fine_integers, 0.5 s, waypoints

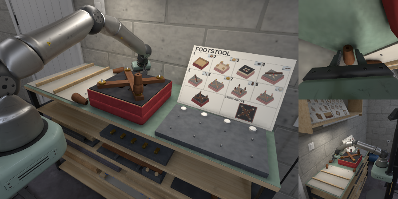R 794 68 23, 34 40 -85, -76 65 0, 45. Base. Camera -92 -505 457, 75 42 -51, 49 -87 2
79447,6764,2316,-10935,23870,3094,4463,0,0,0

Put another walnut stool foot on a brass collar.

79434,6759,2459,-10934,23861,3089,2338,1,-2,0
